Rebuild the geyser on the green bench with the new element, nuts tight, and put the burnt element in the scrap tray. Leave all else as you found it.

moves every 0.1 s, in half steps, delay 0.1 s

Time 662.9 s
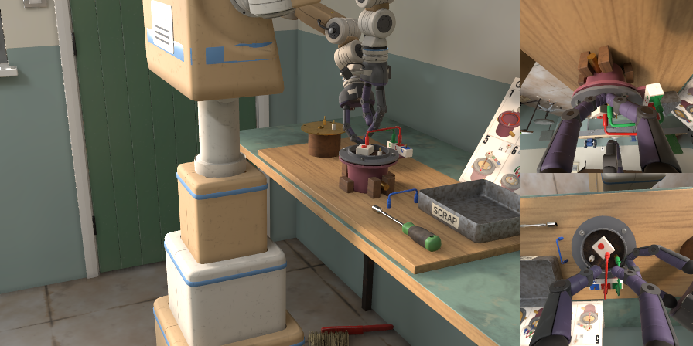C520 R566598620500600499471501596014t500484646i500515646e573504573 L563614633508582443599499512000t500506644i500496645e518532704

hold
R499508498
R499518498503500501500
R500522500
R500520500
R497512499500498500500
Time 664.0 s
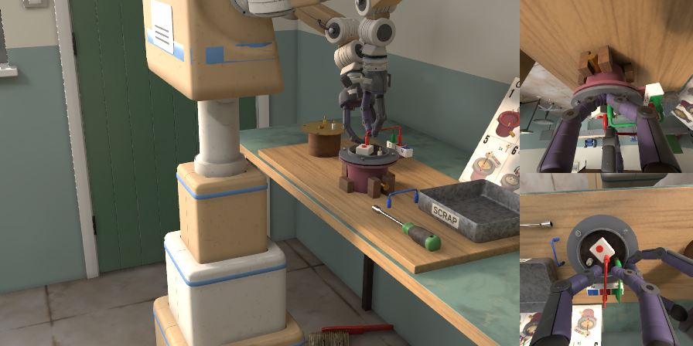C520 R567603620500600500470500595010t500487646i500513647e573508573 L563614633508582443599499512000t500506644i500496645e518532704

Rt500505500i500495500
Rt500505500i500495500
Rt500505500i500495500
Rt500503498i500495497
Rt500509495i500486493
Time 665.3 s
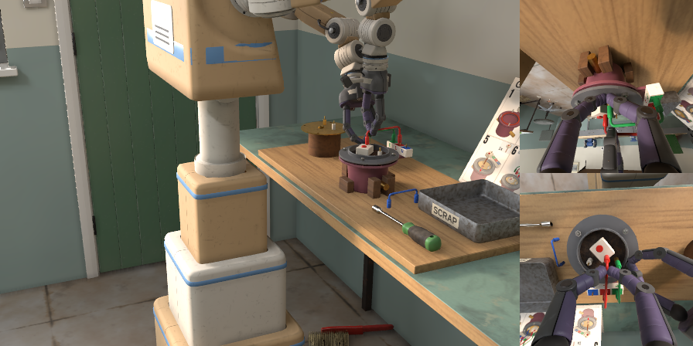C520 R567603620500600500470500595000t500493646i500508646e573508573 L563614633508582443599499512000t500506644i500496645e518532704

R502496495496490500500
R501496493496490500500
R502496495496492502500
R502494495496494502500
R503492497497496503500
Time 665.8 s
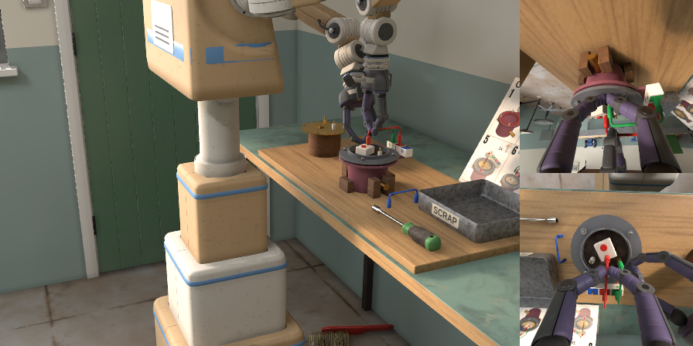C520 R567602619499600497463503593000t500493646i500508646e573507574 L563614633508582443599499512000t500506644i500496645e518532704

R501490497498498505500
hold
hold
hold
R497488499
R501478497
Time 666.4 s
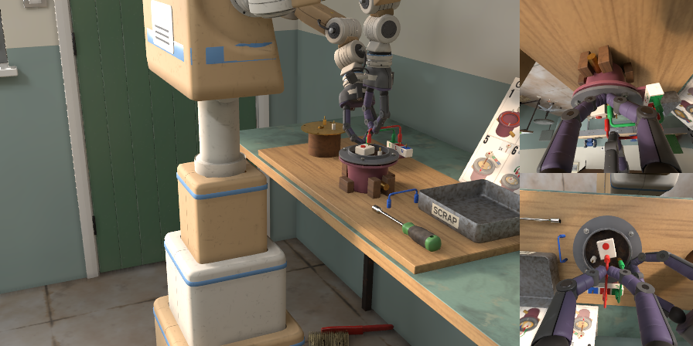C520 R568601619497600495461503592000t500493646i500508646e573506575 L563614633508582443599499512000t500506644i500496645e518532704

R519472483501500497500
R539474465502502495500
R560488444506502493500
R576504430508502490500
R580522429508502488500
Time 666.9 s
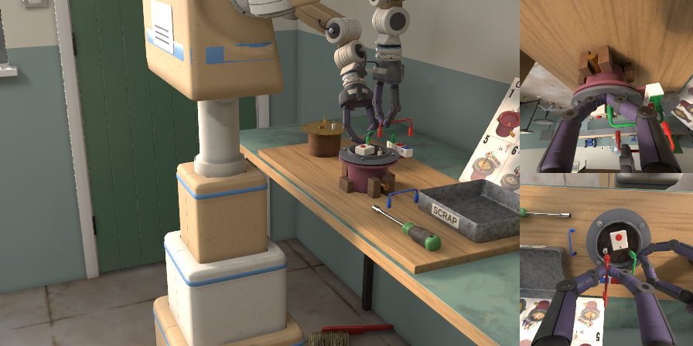C520 R575596613500600497462502593000t500493646i500508646e575503566 L563614633508582443599499512000t500506644i500496645e518532704

R573538434508502488500e510516434
R550560455
R524578476503500497500
R507588492
R501590497
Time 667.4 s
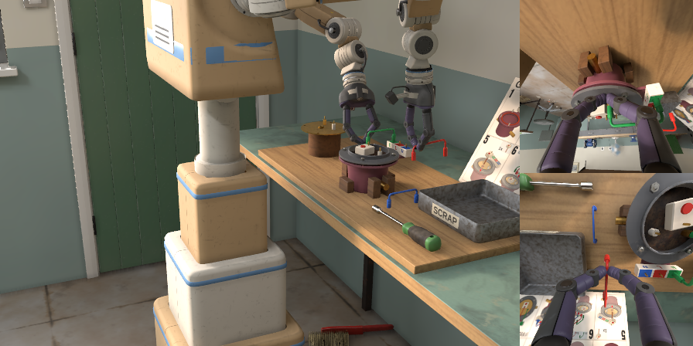C520 R591609600506600502463500593000t500493646i500508646e577509554 L563614633508582444599499512000t500506644i500496645e518532704

R496582500
R496566500
R496538500
R497514499
hold
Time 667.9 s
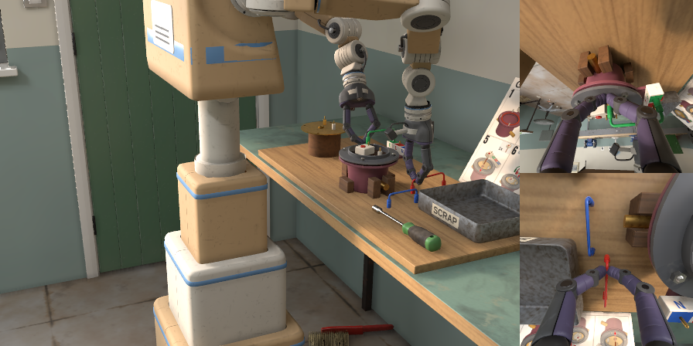C520 R591628599506600502463500593000t500493646i500508646e577523557 L563614633508582444599499512000t500506644i500496645e518532704

hold
hold
hold
R496498502
hold
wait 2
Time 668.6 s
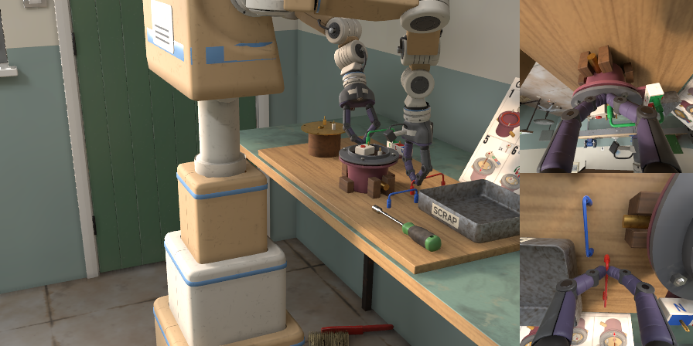C520 R591628600507600503463500593000t500493646i500508646e577523557 L563614633508582444599499512000t500506644i500496645e518532704

R500502500t500512494i500482491
R500508500499500503500t500510495i500485493
Rt500509496i500487494
Rt500508497i500488495
Ri500489495
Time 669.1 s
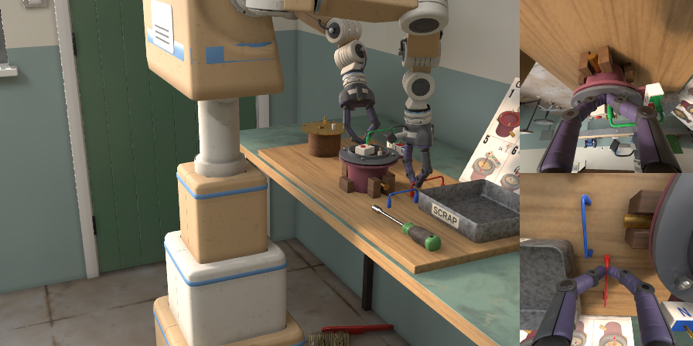C520 R591629600505600502463500593000t500493646i500508646e576524558 L563614633508582443599499512000t500506644i500496645e518532704

Rt500507497
Ri500490496
hold
R497498499t500505498i500493497
Rt500502499i500497499
Rt500499500i500501500
